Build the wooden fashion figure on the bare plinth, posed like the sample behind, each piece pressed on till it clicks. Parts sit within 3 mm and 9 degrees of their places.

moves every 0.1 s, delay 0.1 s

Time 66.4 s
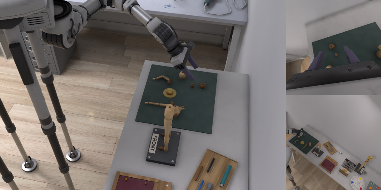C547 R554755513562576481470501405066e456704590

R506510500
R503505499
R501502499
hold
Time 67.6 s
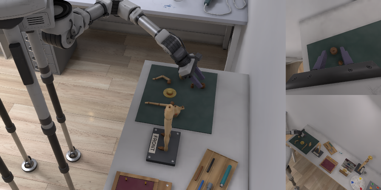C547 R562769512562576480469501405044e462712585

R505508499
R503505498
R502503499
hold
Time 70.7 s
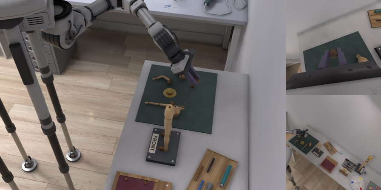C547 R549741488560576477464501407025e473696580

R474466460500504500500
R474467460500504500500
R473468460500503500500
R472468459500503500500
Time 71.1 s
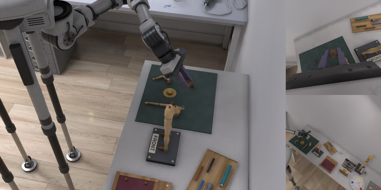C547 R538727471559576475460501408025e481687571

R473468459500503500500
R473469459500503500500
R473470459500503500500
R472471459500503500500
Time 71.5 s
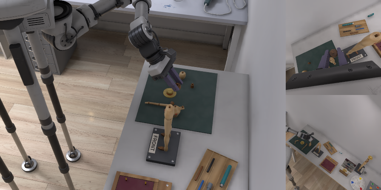C547 R526714453558576472456501410025e490676557

R473473460500503500500
R477478465
R481484472
R487492480
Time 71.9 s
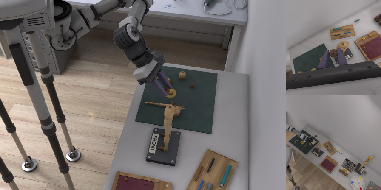C547 R516703437558576471453501412025e495667542

R491500487
R496505494
R499506498
hold
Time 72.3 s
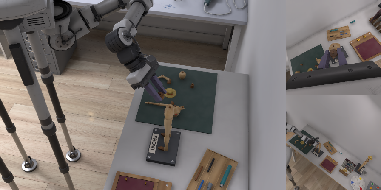C547 R513703432558576471453501412025e496667538

R500502500
hold
hold
hold
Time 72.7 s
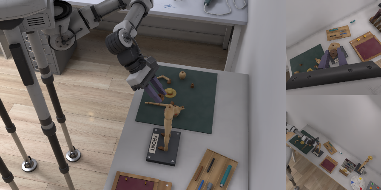C547 R513704432558576470453501412025e496667538

R504501498
R509502495
R513503493499501500500
R514503493
R512502494
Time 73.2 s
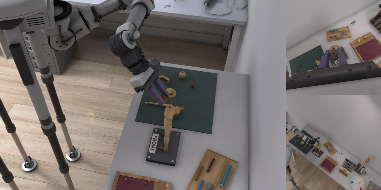C547 R517705430557576470453500412025e497668537

R510502494
R506503496
R504503498
R502503500
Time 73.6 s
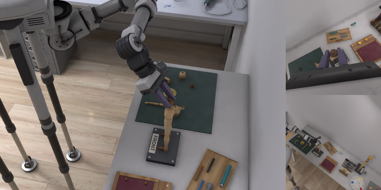C547 R521706428557576469453500412025e498669535

R500504500
R500505500
R500506500
R500506500
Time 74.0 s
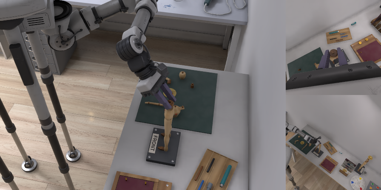C547 R521708428557576469453500412025e498670536

R500505500
R500503500
hold
hold
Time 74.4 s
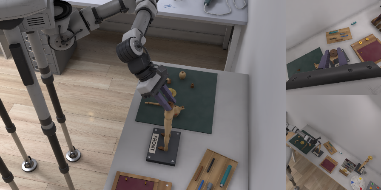C547 R521709428558576469452500412025e498671536

R500504500
R500505500
R500507500
R500507500
hold
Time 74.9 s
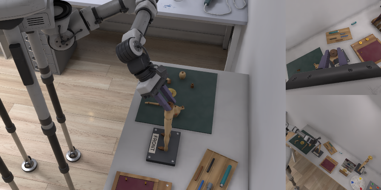C547 R521709428558575469453500412025e498671536

hold
R501504500
R501501500
R500499500
R500498500
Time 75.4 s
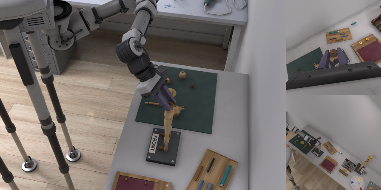C547 R521709428558576469453500412025e498671536

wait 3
R499498500500500500526
hold
hold
R500498501
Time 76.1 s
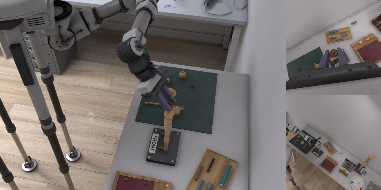C547 R521709428557576470453500412027e498670535

hold
hold
hold
hold
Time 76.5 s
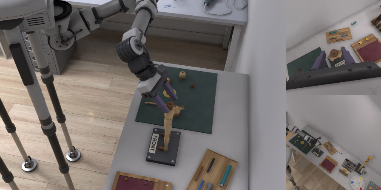C547 R521709428557576469453500412051e498670536

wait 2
R497497501
R493494503
R487487509500499500500
R482485515500498500500
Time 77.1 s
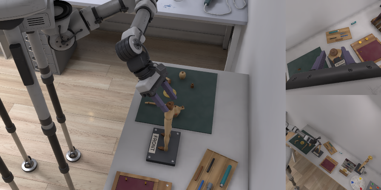C547 R519707429557576469453500412051e497669537

R484499525500494501500
R489518534501489501500
R495531536501485502500
R498535533501484502500
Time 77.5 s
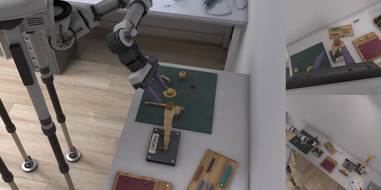C547 R513709441560577476463500407051e494668544

R501536530500484501500
R502536529501484501500
R504537527501483501500
R506538526501483500500
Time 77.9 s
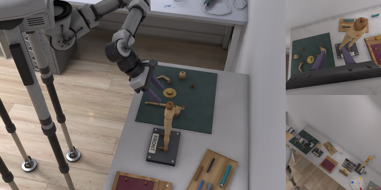C547 R513724454562578491486500401051e494672547

R508538524500484499500
R509538523500484499500
R511538520500485498500
R513536516500487498500
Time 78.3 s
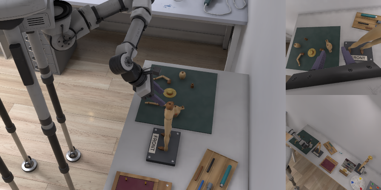C547 R517741464563577506510500400051e496679547

R513531512500491499500
R511524507500495500500
R508516504
R505510502
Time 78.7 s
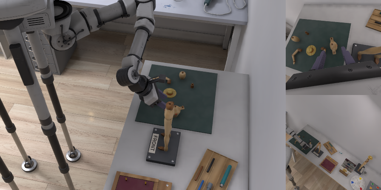C547 R522753468563576513521499402051e497685547

R503505501
R502502500
hold
hold
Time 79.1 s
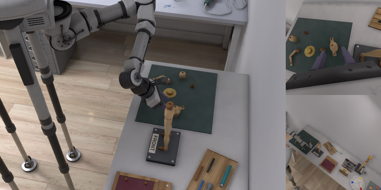C547 R523755468563576513521500402051e497686547

hold
R505508501501500500500
R511517502
R514522503
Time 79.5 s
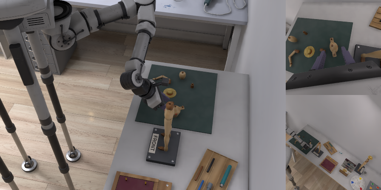C547 R525758469563576514521500402051e498687547

R514522503
R512518502
R509514501
R505509501
